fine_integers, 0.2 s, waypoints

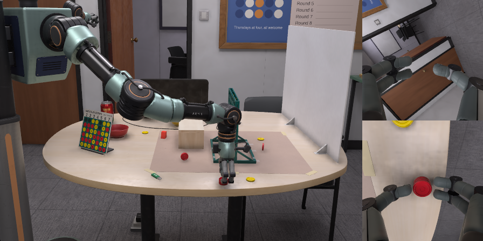R 395 -635 15, -1 0 -100, -65 -76 1, 32, tips 0 -25 129, 12 24 130, -12 24 131. L 603 461 488, 76 50 -42, -57 19 -80, 32, tips 0 25 130, 12 -24 131, -12 -24 131. Base. Camera -554 -1341 570, 69 67 -28, 70 -72 0
39540,-63512,1476,29431,-10895,-163,3239,0,-2535,12924,1151,2412,13038,-1151,2416,13065,60281,46079,48786,-14908,13549,-3139,3161,0,2488,12966,1152,-2377,13067,-1151,-2389,13096,0,0,0

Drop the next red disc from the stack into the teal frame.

39548,-63513,1300,29415,-10882,-141,3208,0,-2530,12926,1151,2420,13031,-1151,2424,13057,60267,46067,48791,-14910,13549,-3139,3158,0,2555,12899,1151,-2316,13058,-1151,-2364,13088,8,22,1
